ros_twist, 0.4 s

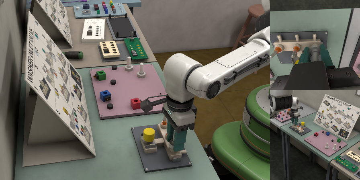R 870 188 49, 0 0 -100, 28 96 0, 31. Base. Camera 1449 757 744, -51 -66 -55, -80 60 2

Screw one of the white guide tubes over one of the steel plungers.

twist: {linear: {x: -0.001, y: -0.001, z: -0.019}, angular: {x: 0.00, y: 0.00, z: 0.00}}
gripper: {position: 0.000}
cmd_vel: {linear: {x: 0.000, y: 0.000}, angular: {z: 0.000}}
